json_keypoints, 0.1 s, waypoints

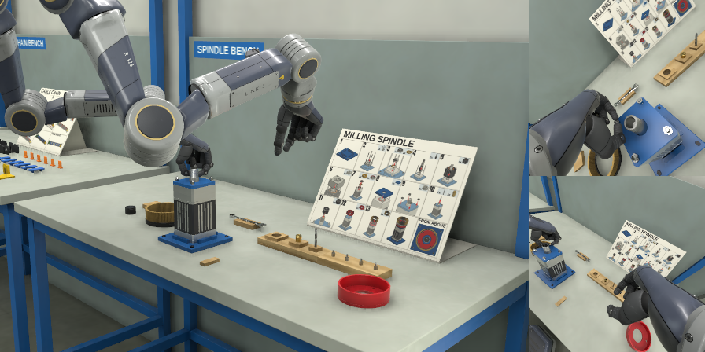R 464 -350 1152, -8 33 -94, 96 26 1, 12, tips 15 28 125, 15 66 125, 6 44 74, -10 40 66, -21 39 60. L 543 34 1009, 0 0 -100, -99 16 0, 0, tips 18 -35 105, 18 -56 108, 6 -43 69, -10 -40 61, -21 -40 55. Base. Camera -478 -1222 1382, 70 68 -22, 70 -71 1
{"right": {"points": [474.5, -389.6, 1265.2, 449.1, -354.0, 1152.3, 479.6, -345.7, 1152.5], "thumb": [15.0, 28.3, 124.6], "index": [15.3, 66.1, 125.1], "middle": [6.4, 43.9, 74.5], "ring": [-9.6, 39.9, 65.7], "little": [-21.5, 39.2, 59.5]}, "left": {"points": [542.2, 34.4, 1129.0, 532.6, 35.8, 1008.9, 552.4, 32.7, 1009.0], "thumb": [18.5, -35.4, 105.4], "index": [18.5, -56.2, 108.0], "middle": [6.0, -43.2, 69.2], "ring": [-9.8, -40.2, 61.4], "little": [-20.7, -39.8, 55.1]}, "base": [0.0, 0.0, 0.000]}

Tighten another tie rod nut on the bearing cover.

{"right": {"points": [474.6, -390.0, 1265.3, 449.2, -354.6, 1152.3, 479.8, -346.2, 1152.5], "thumb": [15.0, 28.5, 124.7], "index": [15.2, 65.8, 125.0], "middle": [6.4, 44.0, 74.7], "ring": [-9.6, 40.8, 65.4], "little": [-20.9, 39.1, 59.2]}, "left": {"points": [542.4, 34.4, 1127.0, 534.1, 39.6, 1006.9, 551.0, 28.8, 1007.0], "thumb": [19.1, -45.7, 99.4], "index": [21.5, -43.3, 100.8], "middle": [6.0, -43.2, 66.2], "ring": [-9.8, -40.2, 58.4], "little": [-20.7, -39.8, 53.1]}, "base": [-0.4, 0.0, 0.000]}
